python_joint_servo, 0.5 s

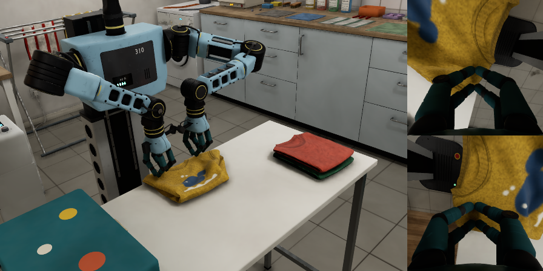R joints 111 23 -127 125 91 -55 83, 328 -65 36, 0 2 -100, 98 20 0, 0, tips 19 -9 128, 19 6 128, -19 7 128, -19 -7 129. L joints 75 44 -95 132 -109 84 -80, 316 99 36, 1 -3 -100, -98 -20 0, 0, tips 19 7 130, 19 -7 130, -19 -8 130, -19 6 130. Torso joints 661. Base. Camera 1213 -586 688, -69 55 -47, 65 76 -6
right.servo_j([1.943, 0.405, -2.224, 2.182, 1.584, -0.952, 1.453])
right.gripper.move(0.000)
right.move_thumb(0.019, -0.009, 0.128)
right.move_index(0.019, 0.006, 0.128)
right.move_middle(-0.019, 0.007, 0.128)
right.move_ring(-0.019, -0.007, 0.129)
left.servo_j([1.301, 0.772, -1.660, 2.298, -1.909, 1.468, -1.389])
left.gripper.move(0.000)
left.move_thumb(0.019, 0.007, 0.130)
left.move_index(0.019, -0.007, 0.130)
left.move_middle(-0.019, -0.008, 0.130)
left.move_ring(-0.019, 0.006, 0.130)
torso.move(0.661)
base.move(0.000, 0.000, 0.000)

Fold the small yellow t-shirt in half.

right.servo_j([2.062, 0.733, -2.247, 2.315, 1.651, -0.983, 1.342])
right.gripper.move(0.035)
right.move_thumb(0.019, -0.025, 0.131)
right.move_index(0.019, 0.025, 0.131)
right.move_middle(-0.019, 0.025, 0.131)
right.move_ring(-0.019, -0.025, 0.130)
left.servo_j([1.362, 1.059, -1.564, 2.392, -1.749, 1.414, -1.718])
left.gripper.move(0.035)
left.move_thumb(0.019, 0.025, 0.131)
left.move_index(0.019, -0.025, 0.132)
left.move_middle(-0.019, -0.026, 0.132)
left.move_ring(-0.019, 0.026, 0.131)
